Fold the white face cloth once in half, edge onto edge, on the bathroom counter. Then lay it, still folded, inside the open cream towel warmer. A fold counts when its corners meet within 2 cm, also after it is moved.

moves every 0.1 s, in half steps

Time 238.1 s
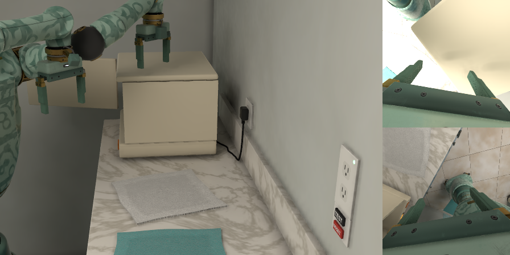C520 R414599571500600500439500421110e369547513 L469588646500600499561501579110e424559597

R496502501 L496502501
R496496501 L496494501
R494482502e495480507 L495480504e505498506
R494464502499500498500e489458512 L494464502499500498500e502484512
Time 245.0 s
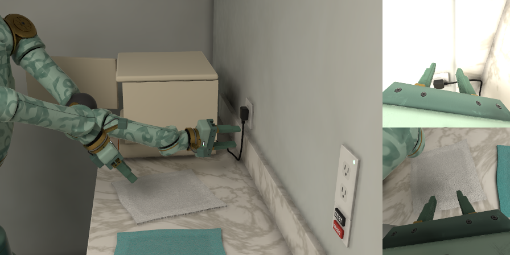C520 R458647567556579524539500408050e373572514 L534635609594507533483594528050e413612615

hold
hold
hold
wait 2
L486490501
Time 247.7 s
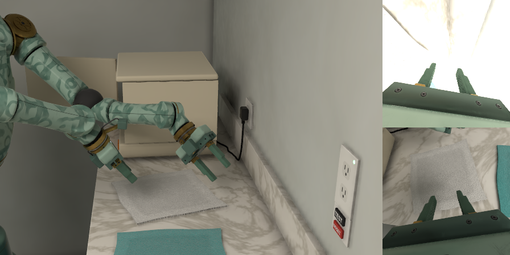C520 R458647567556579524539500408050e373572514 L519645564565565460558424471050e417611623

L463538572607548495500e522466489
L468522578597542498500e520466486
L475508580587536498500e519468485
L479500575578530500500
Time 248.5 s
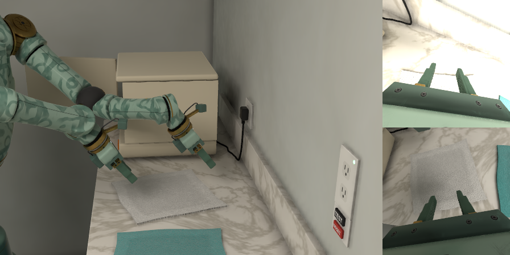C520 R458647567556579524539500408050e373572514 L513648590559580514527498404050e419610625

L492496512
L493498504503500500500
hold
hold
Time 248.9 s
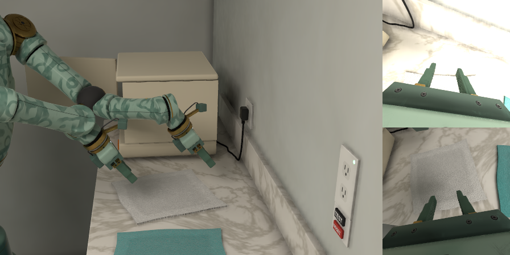C520 R458647567556579524539500408050e373572514 L513647590558580516526501403050e419609625

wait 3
L493502501
hold
hold
L491500502
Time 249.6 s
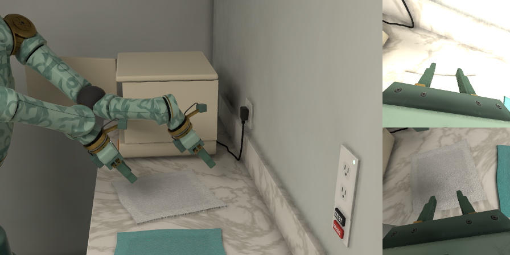C520 R458647567556579524539500408050e373572514 L513648590558580516526500403050e419609625

R484520500 L478518495498494501500
R473548499 L460540483498486501500
R472562500 L454554479500484500500
R478560502 L456554482499486498500
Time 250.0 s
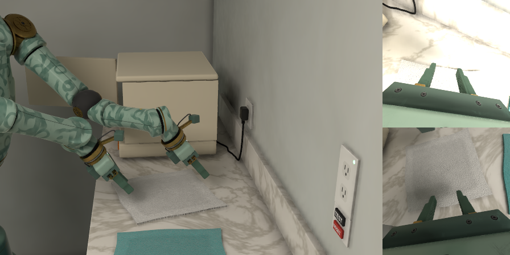C520 R455656567556579524539500408050e372577513 L507656587556580521535500406050e416611622

R489554506498500501500 L474550493499490498500
R503542510 L498542507500494500500
R506530511 L506532511
R504520507 L503520510
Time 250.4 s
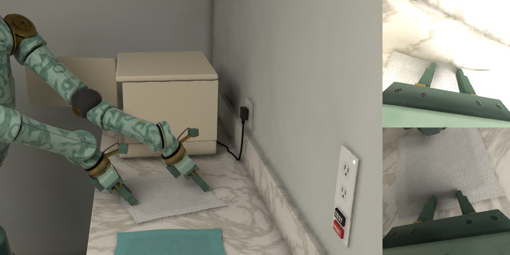C520 R457665569556580524539500408050e372584520 L508665587555580524539500408050e416609619

R498512504 L496508508
R491510502
R488508502
hold
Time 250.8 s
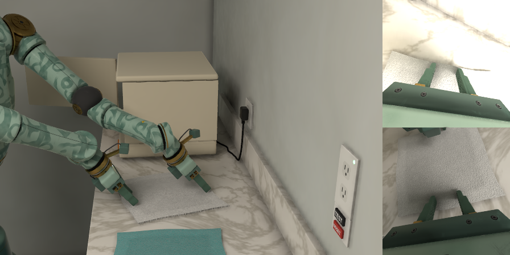C520 R458665569556579524539500408050e372585521 L509666587556579523539500408050e418607618

R487506500
hold
R488508502
hold
R488506502498500501490 L485502507500500503490
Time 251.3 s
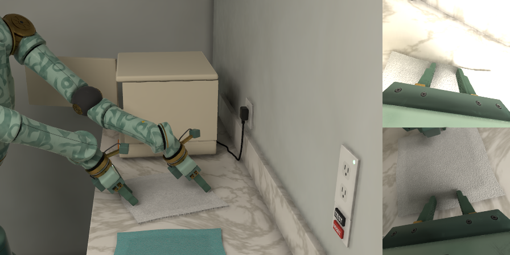C520 R458665569556579524539500408050e372585521 L509666587556579523539500408050e418608618

L486502509
R490506500498500501490 L488504507500500500490
R490506500498500501490 L488502507
R491506502498502501490 L488502507498502501490
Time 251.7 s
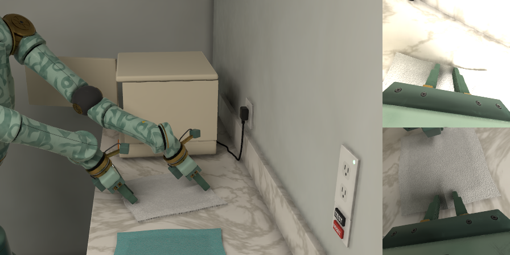C520 R458665569556579524539501408031e372585521 L509666587556579524539500408031e418607617

R491506502498502501490 L489502509500502503490
R488504502498500501490 L486502509500500503490
R491504502498500501490 L486502509498500501490
R491504502498500501494 L486502509500500500494
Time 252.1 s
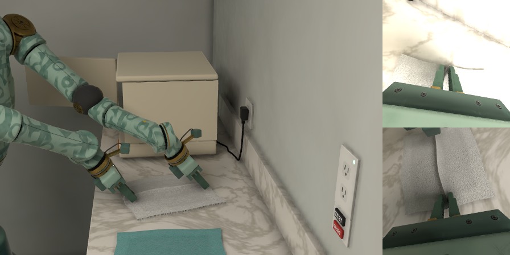C520 R459665569556580524539501408011e372585522 L510666587556580523539500408012e418607617

R488504502500500500494 L486502509500500500494
hold
R487506500
L482504507
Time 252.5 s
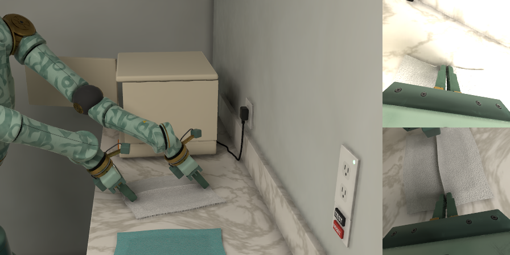C520 R459665569556579524539501408006e372585522 L510666587556579524539500408005e418606617

R484506500498502501490
L481504505
R484506500498500501500
hold
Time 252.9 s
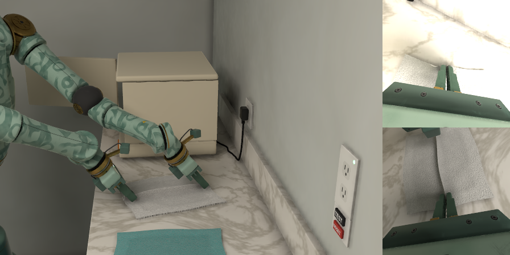C520 R459665569556579524539500408005e372585521 L510666587556579524539500408005e418607617

hold
R484466490 L483464496
R481428480 L483426486
R477408469 L481406471
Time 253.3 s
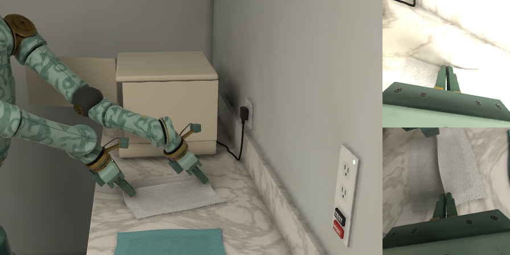C520 R458658567556579524539500408005e372579516 L509659586556580524539500408005e418608618

R471414459 L477410457
R473424445 L474420444
R472434435498502501500 L472430435
R470438429 L470432429
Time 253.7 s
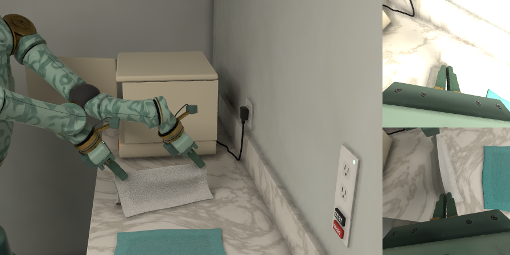C520 R454641555556579523538500408005e368565502 L506642574555580523539500408005e417603610

R470442432 L468436433
R478464458 L475458461
L484484490
R493504504500500500500
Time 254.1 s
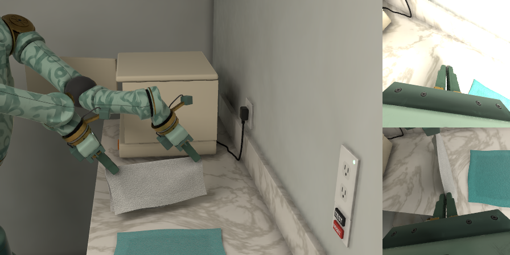C520 R451632545556579523538500408005e363558494 L503634564555580524539500408005e417595602

hold
R491502502
hold
hold
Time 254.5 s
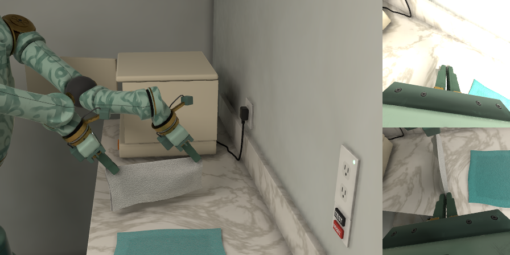C520 R451632545557579523538500408005e363559494 L503634564555580524539500408005e417595602

hold
hold
hold
hold
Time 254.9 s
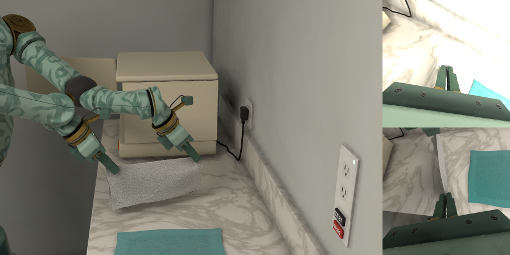C520 R451632545557579523538500408005e363559494 L503634564555580524539500408005e417595602

hold
hold
hold
hold
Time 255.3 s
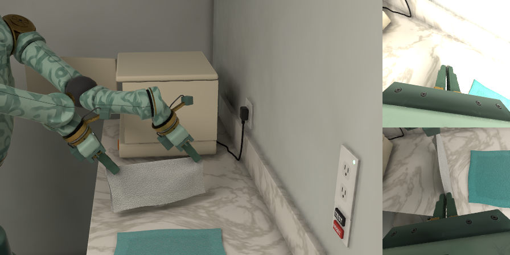C520 R452633545557579523538500408005e363559494 L503634564555580524539500408005e417595602

hold
hold
hold
hold
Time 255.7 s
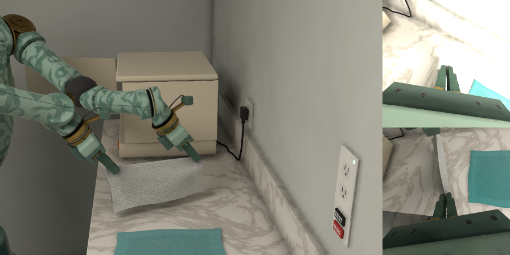C520 R452633545557579523538500408005e363559494 L503634564555580524539500408005e417595602

hold
hold
hold
hold
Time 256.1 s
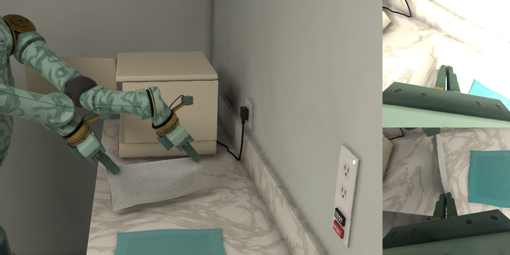C520 R452633545557579523538500408005e363559494 L503634564555580524539500408005e417595602

hold
hold
hold
hold
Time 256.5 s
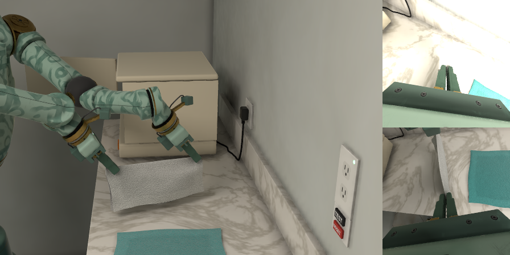C520 R451633545557579523538500408005e363559494 L503634564555580524539500408005e417595602

hold
hold
hold
hold
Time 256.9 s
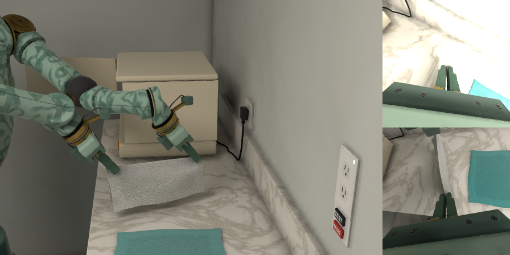C520 R451633545557579523538500408005e363559494 L503634564555580524539500408005e417595602

hold
hold
hold
hold
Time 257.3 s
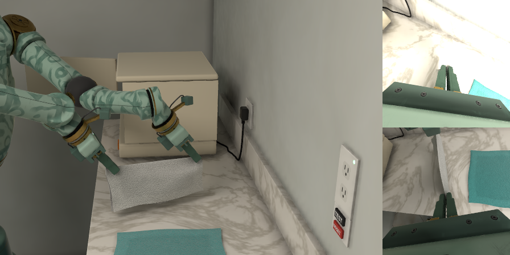C520 R451633545557579523538500408005e363559494 L503634564555580524539500408005e417595602

hold
hold
hold
hold
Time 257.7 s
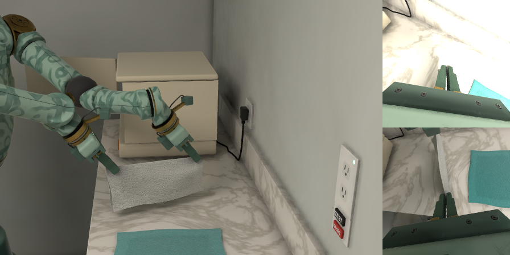C520 R451633545557579523538500408005e363559494 L503634564555580524539500408005e417595602

hold
hold
hold
hold
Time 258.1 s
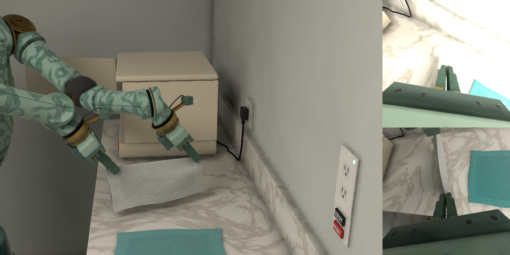C520 R451633545557579523538500408005e363559494 L503634564555580524539500408005e417595602

hold
hold
hold
hold
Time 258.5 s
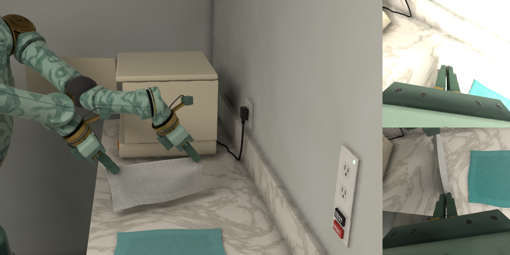C520 R451633545557579523538500408005e363559494 L503634564555580524539500408005e417595602

R485534526 L485528526497502497500
R477564548 L479556546493502495500
R474572560 L474568560493502495500
R473564561500500500500 L476562559493502495500
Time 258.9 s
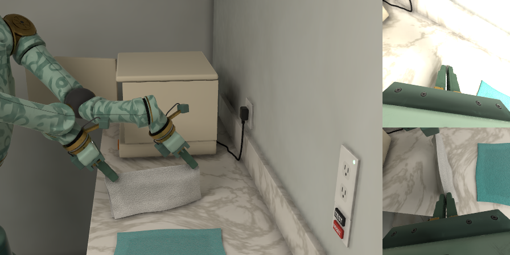C520 R449642553557579523538500408005e366565498 L501643571557579520538496408005e413608610

R472560560 L475556557495500497500
R472556560 L476552559496500498500
R473552561 L477548560496500498500
R471552563 L477548563496500498500
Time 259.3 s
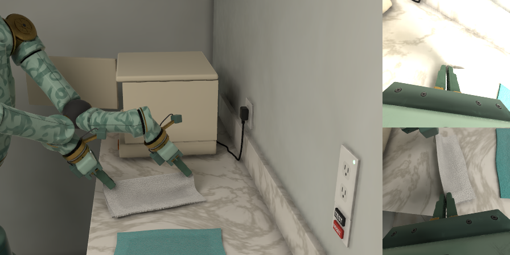C520 R445653565557579524538500408005e368575504 L497654583559579517538492408005e408620623

R471552563 L476548562495500497500
R473546559500500500511 L479542556496500498511
R481530539 L485528538499500498500
R488512517500500500508 L493510516499500498514
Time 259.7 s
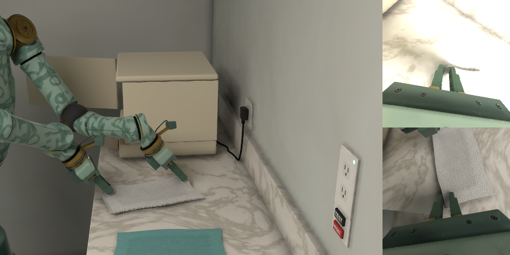C520 R441662576557579523538500407016e370582512 L493663594560578515538489408016e403627634

R492500506 L494498505
R493496504500500500505 L494492505500500500504
R492488509 L494486508
R492478512500500500505 L493476511500500500506
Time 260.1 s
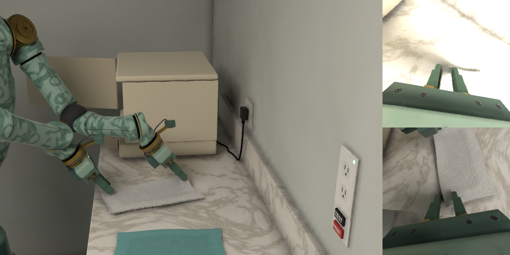C520 R441661577557579524538500407029e370582512 L493661595560578515538489408028e402627635

R492460512 L492458509
R491444505498500501505 L489446506503500500513
R485440476 L482454491507500499500
R478444445500500500505 L474472475512500498512
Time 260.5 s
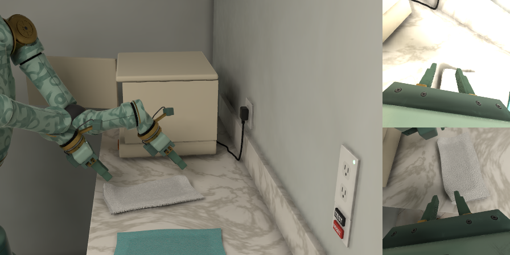C520 R439650576557579523538500407039e371573509 L491652596560578517537491408047e402627633

R475446429 L468482464513502497500
R473446426500502503500 L465486461513502497507
R467446431499504506500 L464494462509502495500
R461448434498506507504 L463500458508504494507
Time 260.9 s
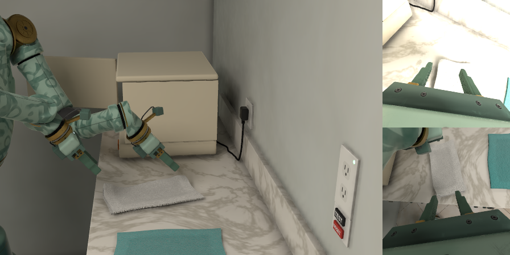C520 R435639562556579523537500407044e364561495 L486649589562575522536498407066e399628626

R456452435496510508500 L462506454506504492500
R454452435496512511500 L459508451504504492507
R451452434496512514500e458456462 L458510449502504490500
R451450434496512514500e454460463 L462510454502502490500e501490470
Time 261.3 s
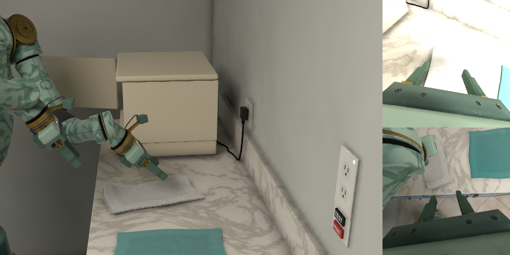C520 R426626546552584516529500404048e354549485 L477650577568570523533499406080e394629622

R451452434496512514500 L474506472
R453458437497512513503 L489504493502502499500
R472470463498508507500
hold
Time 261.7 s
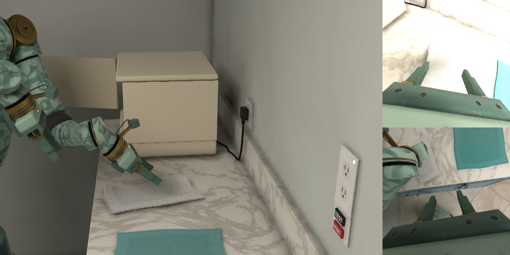C520 R418617534547588511522501402051e344541478 L474651573570568524533500405080e393629621

R496502501 L497502503
hold
hold
hold
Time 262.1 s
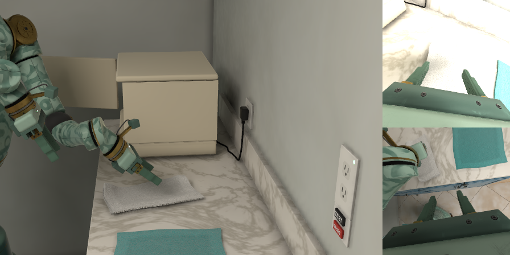C520 R418617533546588510521500402051e344540478 L474651573570568523532499405080e393629621

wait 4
R495502504
hold
hold
hold
